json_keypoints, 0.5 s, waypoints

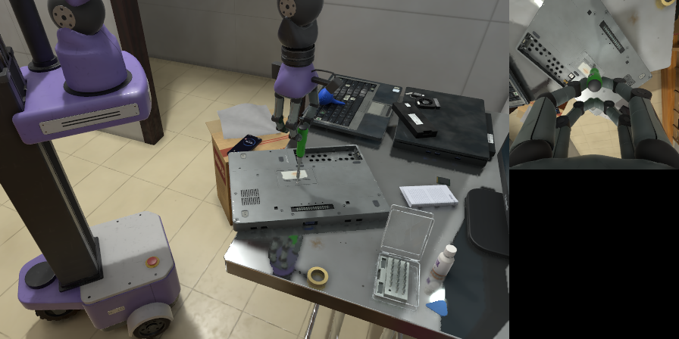R 411 -382 878, 2 -1 -100, -86 -51 -1, 12, tips 18 -13 145, 18 15 145, -18 4 145, -18 -5 145. Camera 86 -946 1311, 30 71 -64, 92 -39 -1
{"arm": {"points": [409.1, -380.6, 997.5, 425.1, -374.2, 877.7, 397.6, -390.6, 877.4], "thumb": [17.7, -12.8, 144.8], "index": [18.4, 15.2, 145.0], "middle": [-18.4, 3.7, 144.8], "ring": [-18.4, -5.2, 144.8]}}

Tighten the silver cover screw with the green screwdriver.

{"arm": {"points": [416.9, -377.2, 988.3, 428.0, -376.7, 868.4, 408.2, -379.8, 868.2], "thumb": [18.1, 20.1, 123.7], "index": [19.4, -32.2, 110.3], "middle": [-18.4, -39.2, 106.0], "ring": [-18.4, 38.6, 106.9]}}
